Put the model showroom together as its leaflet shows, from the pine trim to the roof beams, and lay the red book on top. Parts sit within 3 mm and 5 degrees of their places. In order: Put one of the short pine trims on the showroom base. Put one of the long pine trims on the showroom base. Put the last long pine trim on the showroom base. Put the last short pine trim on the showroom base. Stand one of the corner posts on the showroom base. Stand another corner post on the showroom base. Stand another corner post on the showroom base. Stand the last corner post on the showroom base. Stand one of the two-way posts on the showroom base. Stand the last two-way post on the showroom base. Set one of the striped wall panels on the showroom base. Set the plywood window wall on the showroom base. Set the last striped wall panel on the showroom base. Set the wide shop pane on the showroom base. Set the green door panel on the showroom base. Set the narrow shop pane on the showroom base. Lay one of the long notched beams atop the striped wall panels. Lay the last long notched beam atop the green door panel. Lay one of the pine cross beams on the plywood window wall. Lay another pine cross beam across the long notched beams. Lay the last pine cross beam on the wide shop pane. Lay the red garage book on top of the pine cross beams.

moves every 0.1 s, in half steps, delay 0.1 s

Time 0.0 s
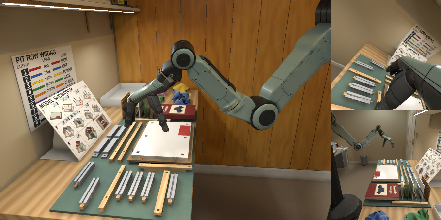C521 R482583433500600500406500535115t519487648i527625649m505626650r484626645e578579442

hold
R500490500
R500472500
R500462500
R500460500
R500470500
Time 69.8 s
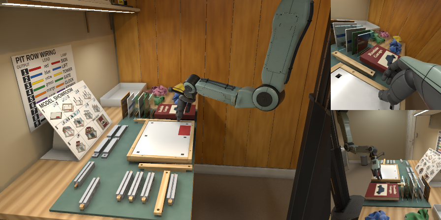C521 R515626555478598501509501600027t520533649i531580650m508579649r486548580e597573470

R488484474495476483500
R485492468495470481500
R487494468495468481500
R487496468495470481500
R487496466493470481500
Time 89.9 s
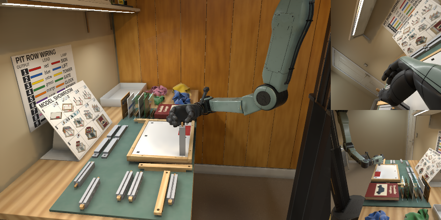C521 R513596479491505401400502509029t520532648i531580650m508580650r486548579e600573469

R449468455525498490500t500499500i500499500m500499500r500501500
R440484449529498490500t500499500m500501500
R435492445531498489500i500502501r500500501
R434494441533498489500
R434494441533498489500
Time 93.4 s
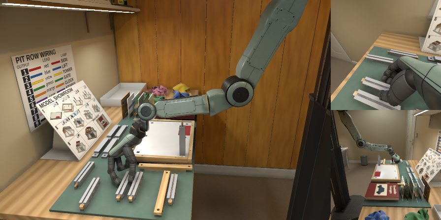C521 R459637433515584448404526513028t520533648i531580650m508580649r486549580e564565463

Rt500504501i500494500m500496501
Rt500505500
Rt500500499i500494500m500495500
Ri500494500m500500499
R500492500t500507499i500497499m500497499
R500482500t501520495i499495497m500494497r500500497
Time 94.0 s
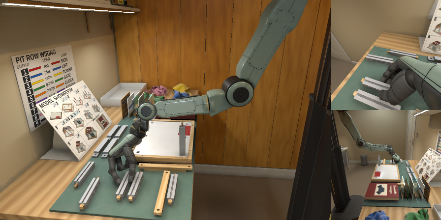C521 R459637433515584448404526513023t520532649i531572651m508576650r486549580e565565463

R500468500t503529491i498491496m499488495r500500496
R502462500t502523492i498490497m499489496
R500464500t501513496i499496499m500492498r500500497
R498472500t501515495i499495498m500492497r500500497
R498484500t501512496i500497499m500494498r500500497
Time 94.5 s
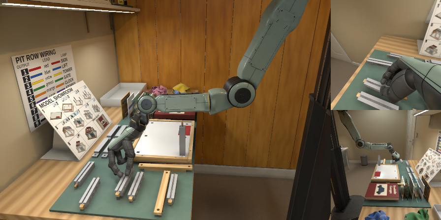C521 R459628433515584448404526514006t521544647i529566648m508572649r486549575e566566463

Rt501514495i500496499m499491497r500501497
Rt499506498i501501501m500494498r500501497
Rt498506498r500501497
Rt498507498m500493498r500501497
Rr500501497
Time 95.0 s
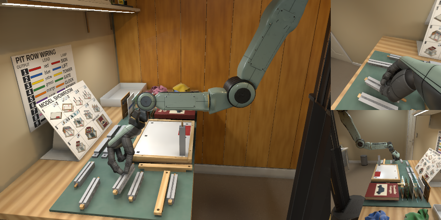C521 R459627433515584448404526514005t521545647i530564648m508573649r486550570e566566463

hold
hold
R500506500t499510497i500499500r500501499
R500514498
R500520498
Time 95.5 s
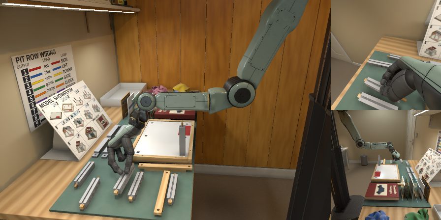C521 R459628433515584448404526513005t521544648i530564648m508572649r486551567e566566463

R500524500
R502528502
R502528502
R500522500
R500516500t499507498m500495499
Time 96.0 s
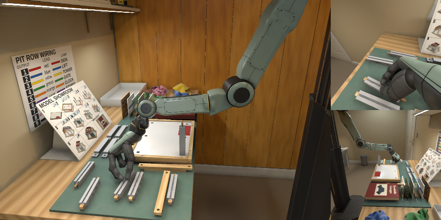C521 R459635433516584447404526513004t521543648i530562647m508571649r486552567e565565463

R502516500t500504499m500499500
Rt501501500m500502501
Ri500503501m500503500
Rt501501499i500505501m500503500
Rt501500499
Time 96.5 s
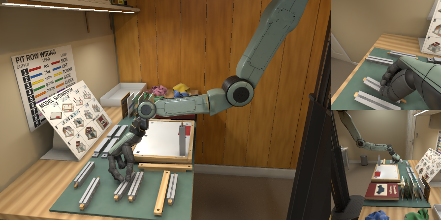C521 R458635432515584447404525513006t520541649i529560646m508572649r486552567e564565463

Rt501498499i501509502m500504500
Rt500493500i501516504m500507501r500499504
Rt499488500i502520504m500509500r500499506
Ri502525505m500506500r500499506
Rt499494500i502530505m500502500r500499506
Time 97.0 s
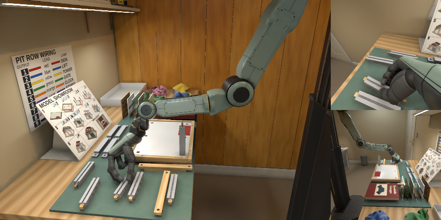C521 R459635433514584447404525513022t520533648i530567646m508581649r486551572e564565463

Rt499499501i501520504r500499506
R500498498i500500501r500498505
R502490498i500491499
R500480500i500490499m500501501
R500470502r500500501
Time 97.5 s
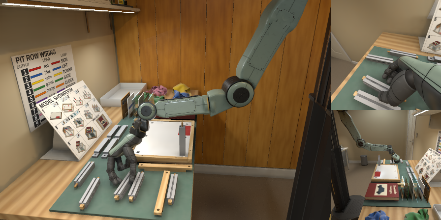C521 R459635432515584448404526514034t519530649i531585650m508582650r486548579e565565463

R500464500
R500466500
R500472500500500500500
R500484500
hold
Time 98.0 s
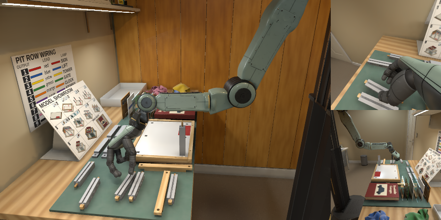C521 R459627432515584448404526514033t519530649i531582650m508582650r486548580e566566463

hold
hold
R503498504503502506500t500504500i500496500m500496500
R505498507506504511500t500504499i499498500m500498499
R512496510509508519500t501510498i499495499m500495498r500500497
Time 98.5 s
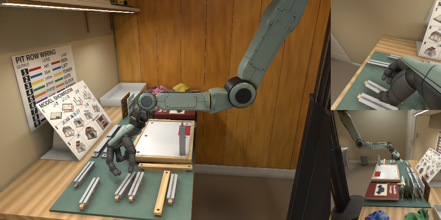C521 R459627433512585449404523515029t519532649i531580650m508580650r486548580e569567463

R514494512512510524500t500502500i500499500m500498500r501500500
R516496514512510526500t500503500i500498500m500498500r500500499
R514498514512510528500t499497501i500501501m500501501r500500502
R512504512512508524500
R509510509509506519500r500500501
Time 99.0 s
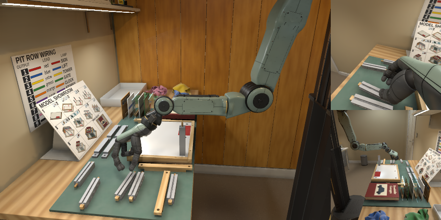C521 R462626437487590458403498525023t520536648i531578650m508578650r487548579e586572462

R507514503504504512500t500499500
R502516502501502506500
R500512502
hold
hold
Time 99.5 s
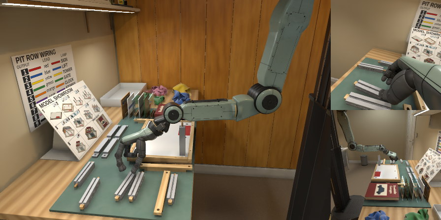C521 R462629438479590462404490527025t519534649i530578650m508578650r487548580e589572462

R500506502
R500514502
R500520502500502500500
R500522500
R500516500
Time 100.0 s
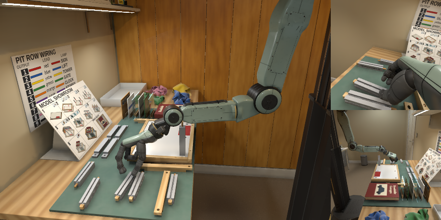C521 R462633439479590462405490528025t519534649i530578650m508578650r487548580e589572462

R500512500t500498500i500501499m500501500
R504506499t500496500i500503499m500503500
R508504499t500497500i500501500m500501500
R508502497t500494500i500504500m500504500
R508500497t500498500i500502500m500502500
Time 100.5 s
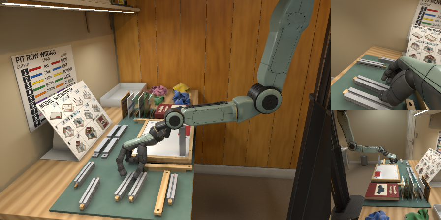C521 R464634438479590462405490528030t520531648i530580650m508581650r487548580e590572462

R508500499t500495500i500505500m500505500
R508498499t500494500i500507500m500507500
Rm500506500
Rt500501500i500499500m500499500
R496498501
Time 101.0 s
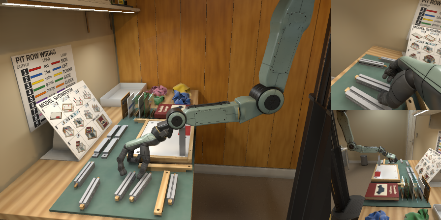C521 R465634438479590462405490528044t519525648i531588650m508588650r487548580e591573462

R494494501t500502500i500499500m500499500
R494494501t500504500i500498500m500497500
R494496501t500501500i500499500m500499500
Rt500506499i500497500m500496499r500500499
R498500500t499500500i500499500m500499500r500500499
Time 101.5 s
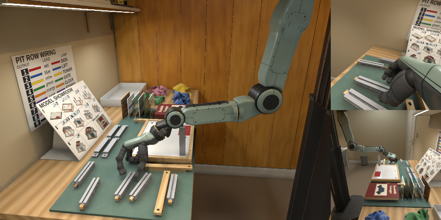C521 R464633438479590462405490528035t520530648i530584650m508584650r487548580e590573462

Rt500499500r499500500
Rt501506499i500496499m500496499r500500499
Rt500500501i500499500m500499500r500500501
Rt500501500i500499500m500499500
Rt500507499i500496500m500496500r500500498
Rt500499500i500501500m500501500r501500500
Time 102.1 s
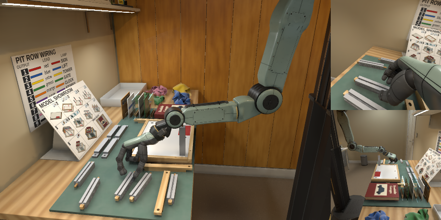C521 R464633438479590462405490528030t520532648i531581650m508581650r486548580e590572462

Ri500500501m500501500r500500501
R500506502r500500501
R498512502502498500500t500498500
R498516500
R498518500i500500499
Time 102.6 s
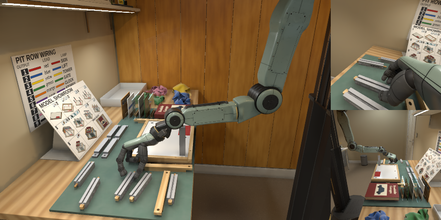C521 R463635438479590462404489527031t519531648i530581651m508581649r487548580e589572462

R500520500
R500514500
hold
hold
Rm500499500
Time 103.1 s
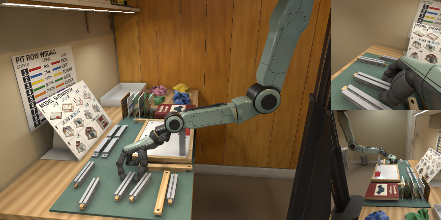C521 R463638438480590462404490527030t520531648i530581650m508581649r487548579e588572462

Rt500503500i500496500m500496500
hold
Rm500496500
Rt499503500i500496500m500496500
Rm500496500
Rt499498500i500499500m500495500
R500492500t500501500m499500500
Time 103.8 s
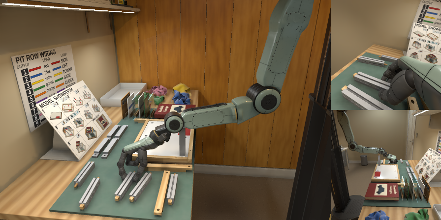C521 R463638438479590462404489527022t520534648i531575650m508575650r487548579e588572462

R502482500t501511497i499495498m499496498r500500498
R500470500t502523494i499490497m499493496r500500496
R500464500t502520494m500492496
R500464500t502518495m500492497r500500496
R500470500r500500497
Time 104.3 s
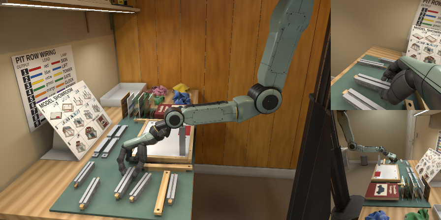C521 R463632438479590463404489527019t520536648i531575649m508574649r487548576e590573462

Rr500500497
R500496500r500501497
hold
Rr500501497
hold
